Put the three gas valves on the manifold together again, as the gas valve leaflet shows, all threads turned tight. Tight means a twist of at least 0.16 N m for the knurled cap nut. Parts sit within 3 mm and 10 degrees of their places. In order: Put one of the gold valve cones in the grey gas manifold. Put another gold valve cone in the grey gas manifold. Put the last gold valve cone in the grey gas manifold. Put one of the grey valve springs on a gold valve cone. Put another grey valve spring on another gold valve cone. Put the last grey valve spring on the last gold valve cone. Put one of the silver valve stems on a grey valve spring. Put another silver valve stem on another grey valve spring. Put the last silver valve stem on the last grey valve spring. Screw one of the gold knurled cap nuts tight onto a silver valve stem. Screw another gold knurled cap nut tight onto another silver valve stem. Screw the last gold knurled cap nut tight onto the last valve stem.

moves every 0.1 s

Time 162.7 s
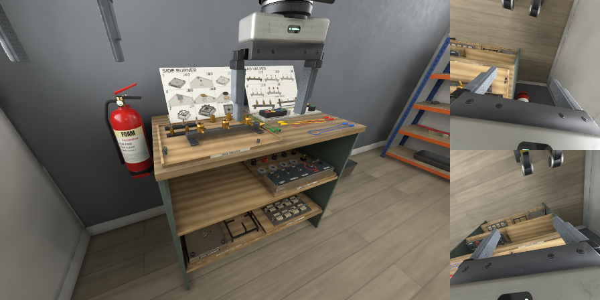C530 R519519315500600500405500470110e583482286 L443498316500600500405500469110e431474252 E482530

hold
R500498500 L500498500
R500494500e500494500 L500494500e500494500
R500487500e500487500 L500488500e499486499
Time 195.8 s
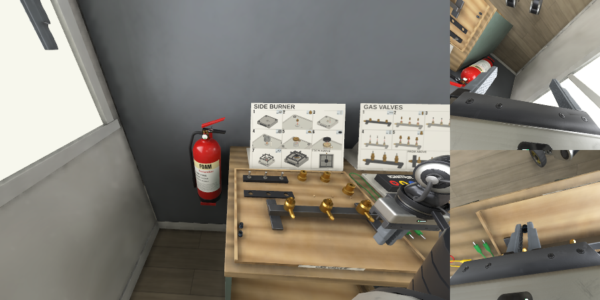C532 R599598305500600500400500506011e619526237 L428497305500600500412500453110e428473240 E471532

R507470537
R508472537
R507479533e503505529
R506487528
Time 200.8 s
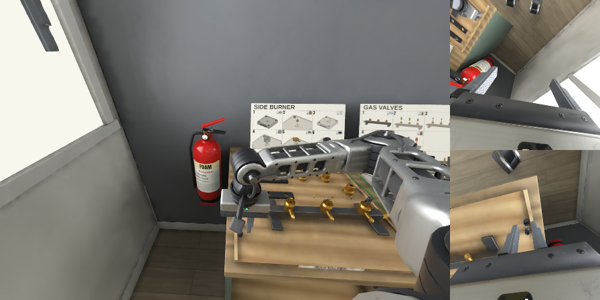C532 R511604313501600500400501506025e582545318 L428498305500600500412500453110e428473239 E471532

R499502500
R500500500
hold
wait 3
R501505500
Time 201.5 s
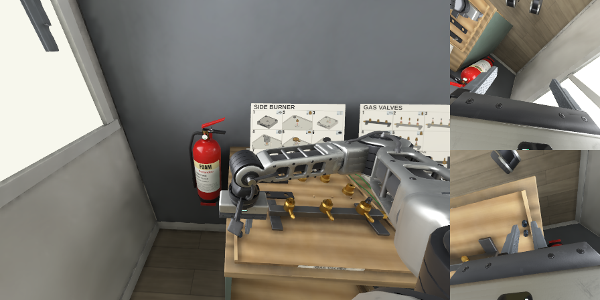C532 R510604313500600500400500506025e582545319 L428498305500600500412500453110e428473239 E471532

R501510501
R501510501
R500508500
hold
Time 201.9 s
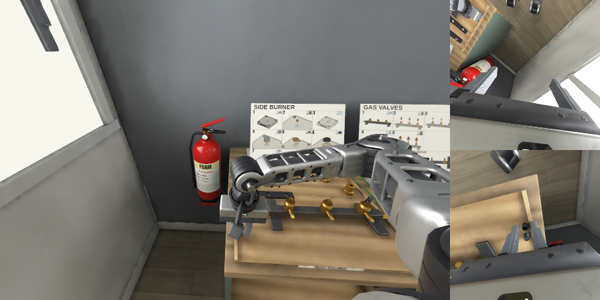C532 R511608313500600500400500506025e582547318 L428498305500600500412500453110e428473239 E471532

hold
R500500500500500500484
hold
hold
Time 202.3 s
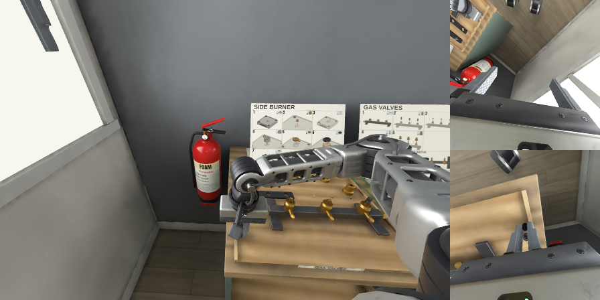C532 R511608313500600500400500506011e582547318 L428498305500600500412500453110e428473239 E471532

hold
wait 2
R500495500
R501490501
R503486502
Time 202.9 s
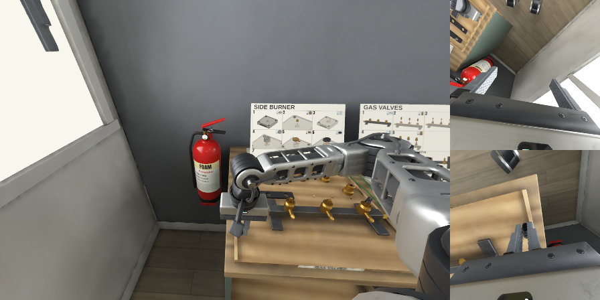C532 R511606314500600500400500506011e583546318 L428498305500600500412500453110e428473239 E471532

R508483503
R518478508
R528475512
R536475515
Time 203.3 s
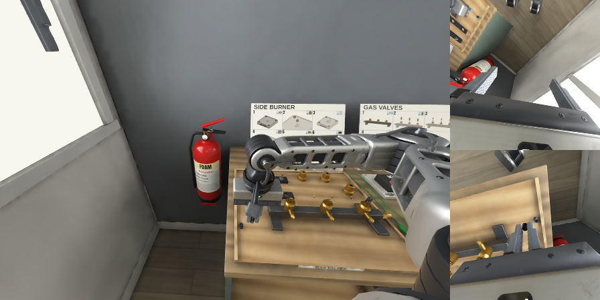C532 R521596318500600500400500506011e591541314 L428498305500600500412500453110e428473239 E471532

R540476517
R542478518
R542480518
R540485517
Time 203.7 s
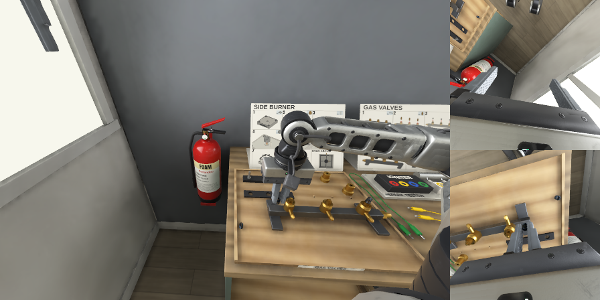C532 R539586325500600500400500506011e605535300 L428498305500600500412500453110e428473239 E471532

R535489515
R525495511
R515501507
R507502504
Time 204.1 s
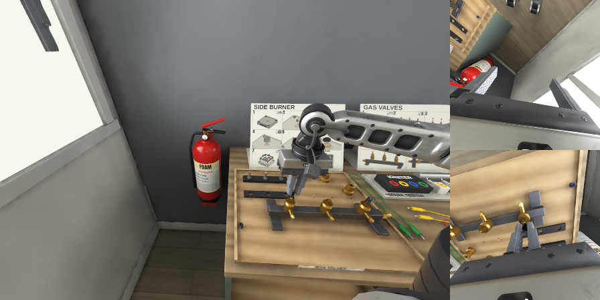C532 R549585329500600500400500506011e611533292 L428498305500600500412500453110e428473239 E471532

R502501501
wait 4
R500500500
hold
hold
R500505500
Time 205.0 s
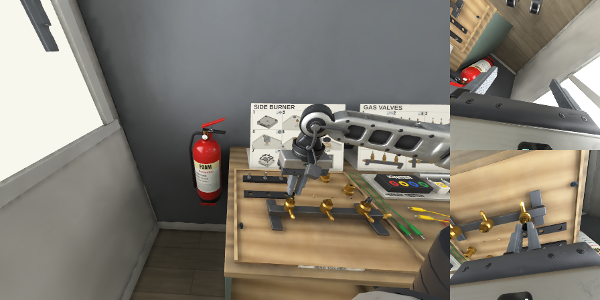C532 R549585330500600500400500506011e611533292 L428498305500600500412500453110e428473239 E471532

R500510500
R500510500
R500508500
hold
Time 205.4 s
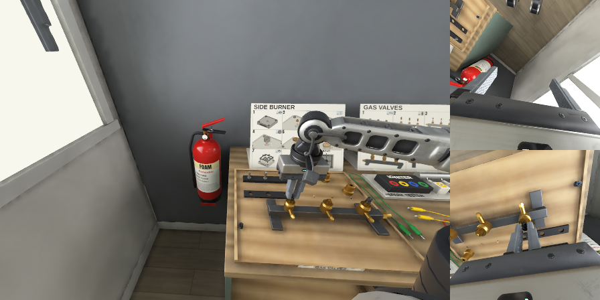C532 R549589330500600500400500506011e611533292 L428498305500600500412500453110e428473239 E471532

hold
R500500500
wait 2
R500500500500500500514
hold
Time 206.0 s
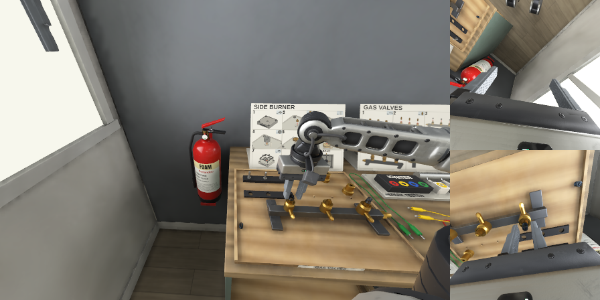C532 R549589330500600500400500506025e611533292 L428498305500600500412500453110e428473239 E471532

hold
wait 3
R500494500
R498488499
R493486498
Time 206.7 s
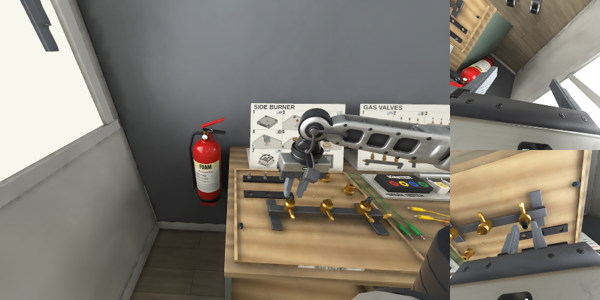C532 R549586329500600500400500506025e611533292 L428498305500600500412500453110e428473239 E471532

R486488496
R476496493
R468505492
R462514491
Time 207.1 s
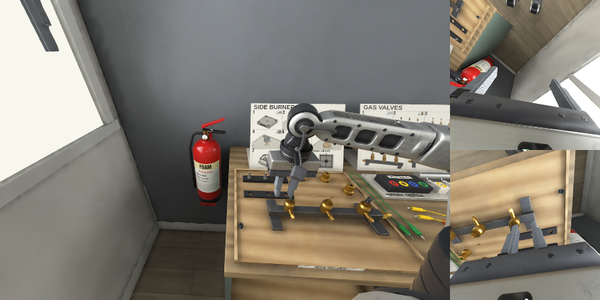C532 R539584327500600500400500506025e605535300 L428498305500600500412500453110e428473240 E471532

R459520489e473508530
R459524489
R461526490
R466527490
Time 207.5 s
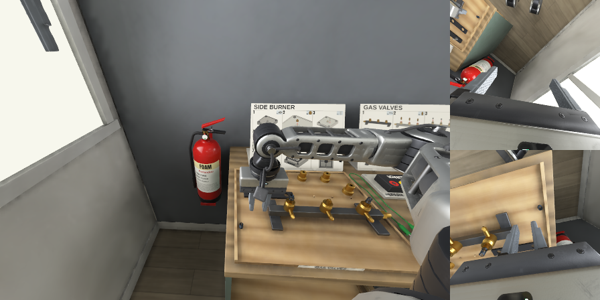C532 R521595322501600500400501506025e592540313 L428498305500600500412500453110e428473239 E471532

R472525492
R481520495
R489514497
R496507498
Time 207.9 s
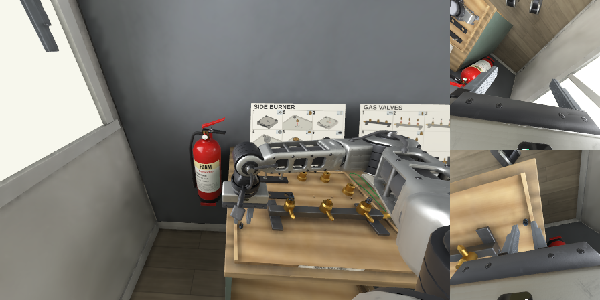C532 R512603320500600500400500506025e584545318 L428498305500600500412500453110e428473239 E471532

hold
R500500500
hold
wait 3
R501505501
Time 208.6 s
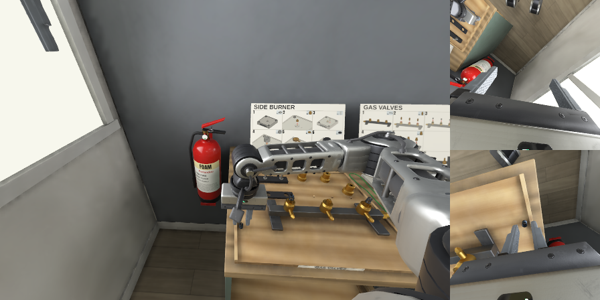C532 R511604320500600500400500506025e583545318 L428498305500600500412500453110e428473239 E471532

R501510501
R500510501
R500507500
R500504500
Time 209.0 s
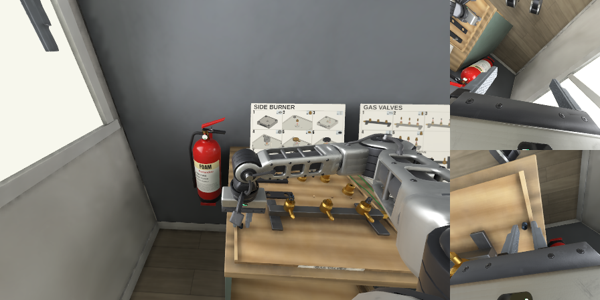C532 R512608320500600500400500506025e583546318 L428498305500600500412500453110e428473239 E471532

hold
hold
R500500500500500500484
hold
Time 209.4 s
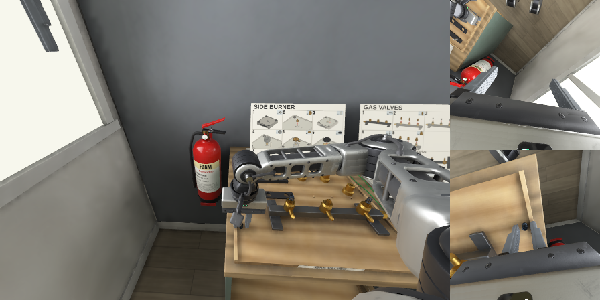C532 R512608320500600500400500506023e583547318 L428498305500600500412500453110e428473239 E471532

hold
hold
R500500500500500500497
hold
hold
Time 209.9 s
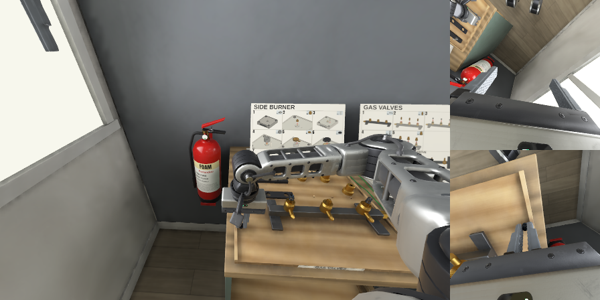C532 R512608320500600500400500506010e583547318 L428498305500600500412500453110e428473239 E471532

R500495500
R501489500
R503483500
R506478501
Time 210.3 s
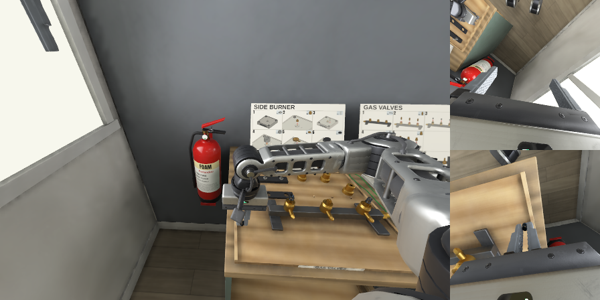C532 R512604320500600500400500506010e584545317 L428498305500600500412500453110e428473239 E471532

R517473502
R529469504
R540470505
R546474506
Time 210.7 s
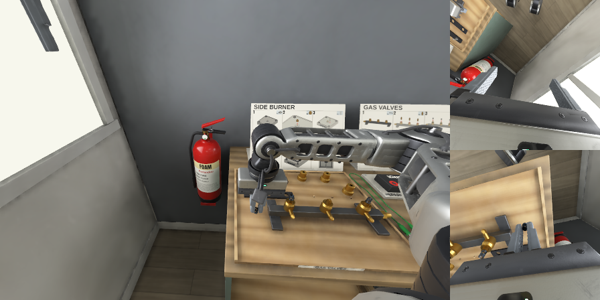C532 R524591321500600500400500506010e595539310 L428498305500600500412500453110e428473239 E471532

R549479506
R550483507
R551486507
R552488507
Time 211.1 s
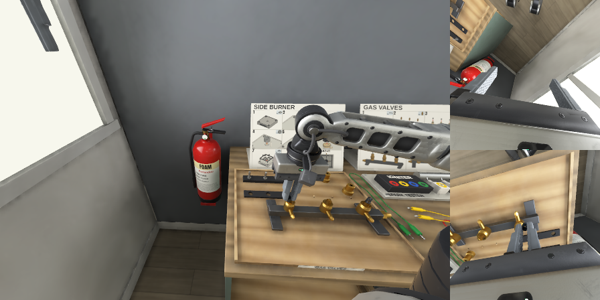C532 R546583324500600500400500506010e611533292 L428498305500600500412500453110e428473239 E471532

R552492507e521494459
R552496507
R547500507
R539505505
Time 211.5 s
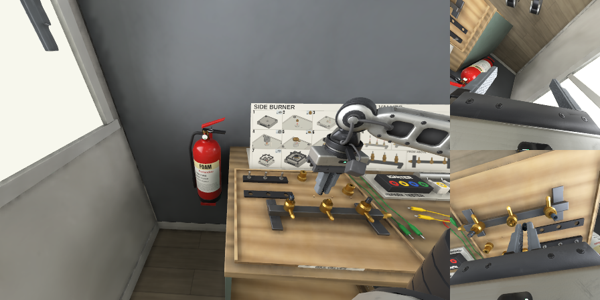C532 R569581327499600500400499506010e618530274 L428497305500600500412500453110e428473240 E471532

R526510503
R514511502
R506507502
hold
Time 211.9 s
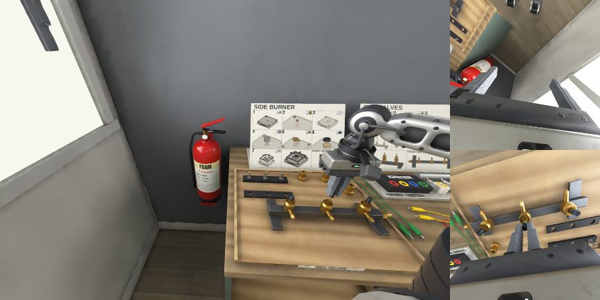C532 R577585328500600500400500506010e619529270 L428497305500600500412500453110e428473239 E471532

hold
hold
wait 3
R499505500
R499510499
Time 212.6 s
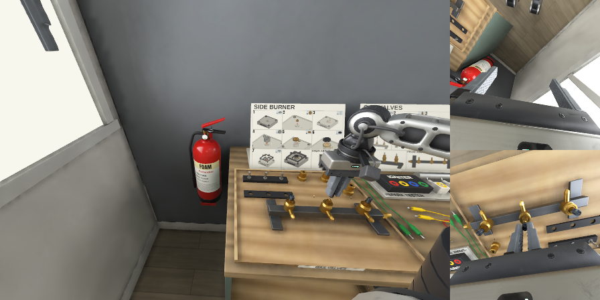C532 R577585328500600500400500506010e619529270 L428497305500600500412500453110e428473240 E471532

R500511499
R501508500
hold
R500501500
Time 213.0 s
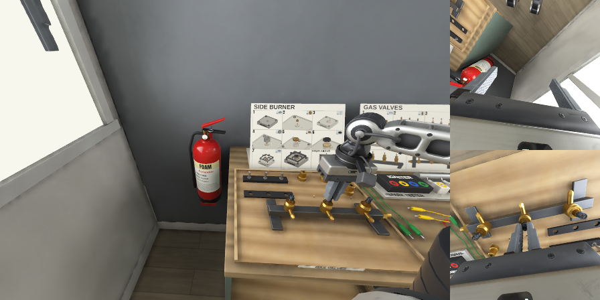C532 R577589328500600500400500506010e619528270 L428497305500600500412500453110e428473239 E471532

hold
hold
R500500500500500500514
hold
hold
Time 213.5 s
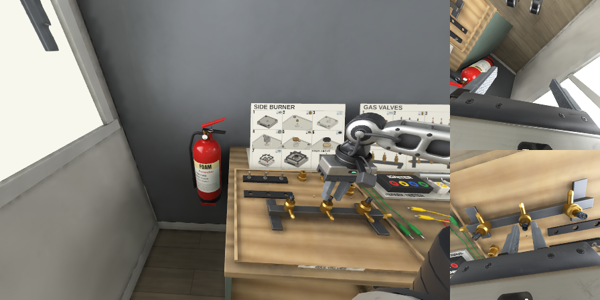C532 R577589328500600500400500506024e619528270 L428497305500600500412500453110e428473240 E471532

hold
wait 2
R499493501
R497487504
R490486512
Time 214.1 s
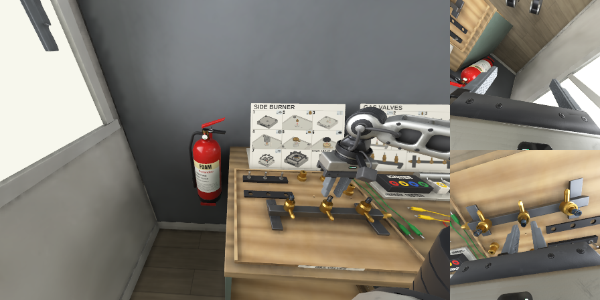C532 R576585329500600500400500506024e619529271 L428497305500600500412500453110e428473240 E471532

R482490522
R473496532
R467501539
R465505541
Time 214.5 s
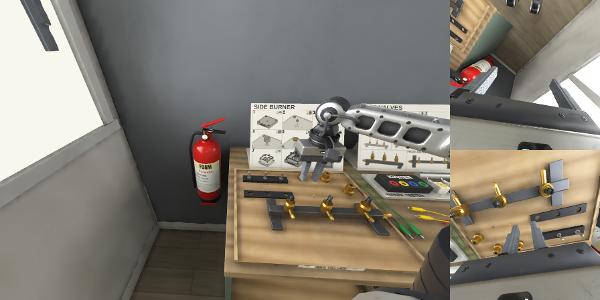C532 R563584344500600500400500506024e613532288 L428497305500600500412500453110e428473239 E471532

R465509542
R466512542e468509543
R466515541e465508538
R469517538e465508533
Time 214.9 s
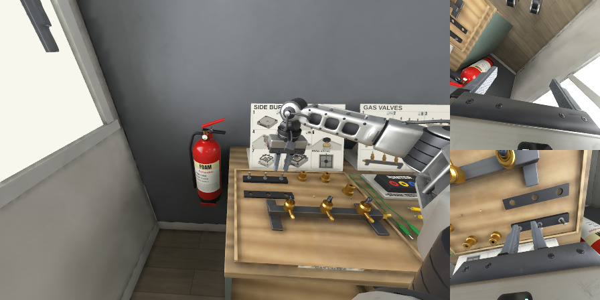C532 R548590362500600499400500506024e598537308 L428498305500600500412500453110e428473239 E471532

R473520533e468508526
R482518523
R490515513
R497508506
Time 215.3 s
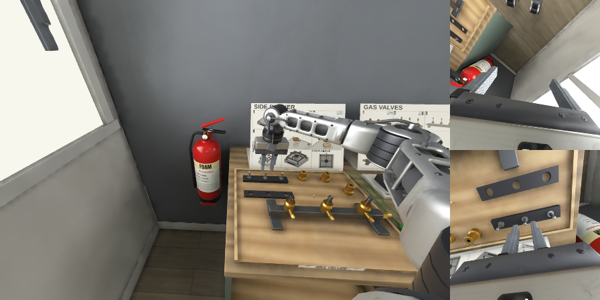C532 R541597371500600500400500506024e588539316 L428497305500600500412500453110e428473240 E471532

R500503502
hold
hold
hold
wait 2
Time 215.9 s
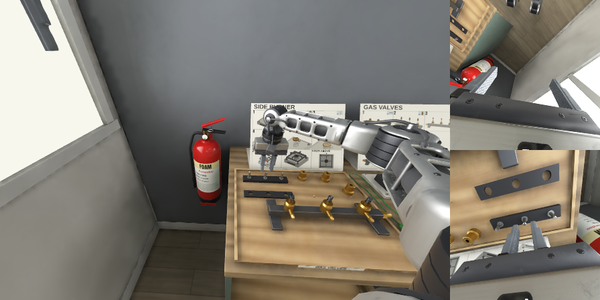C532 R541597371500600500400500506024e587540316 L428497305500600500412500453110e428473240 E471532

R500505500
R500511499
R500516499
R500518500
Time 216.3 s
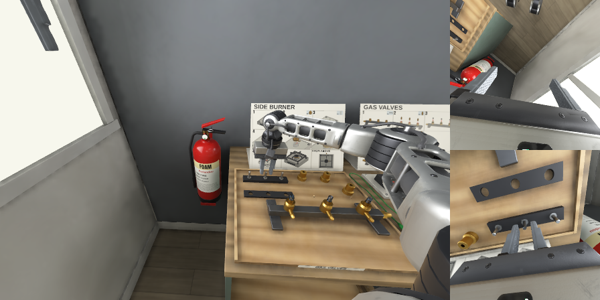C532 R541601371500600500400500506024e587541316 L428497305500600500412500453110e428473240 E471532

R500514500
R500509500
hold
hold
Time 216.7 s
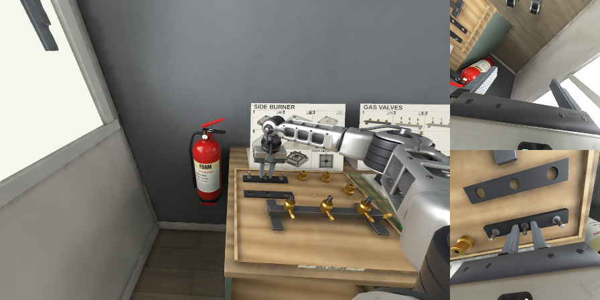C532 R541606371500600500400500506024e587542316 L428497305500600500412500453110e428473240 E471532

R500500500500500500482
hold
hold
hold
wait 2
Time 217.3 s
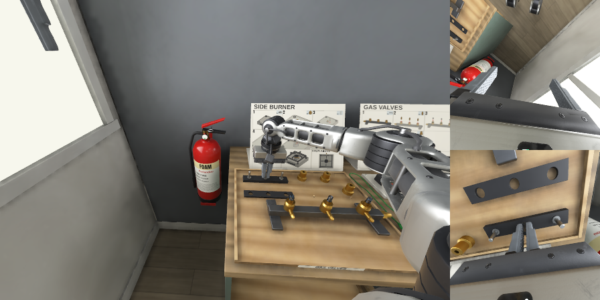C532 R541606371500600500400500506007e587542316 L428497305500600500412500453110e428473240 E471532

R500495500
R500489499
R501484494
R503481487
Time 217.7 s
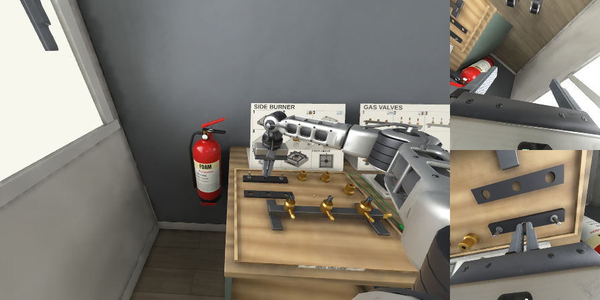C532 R541601369500600500400500506007e588541315 L428497305500600500412500453110e428473240 E471532

R505476476
R507474467
R508474461
R508476458
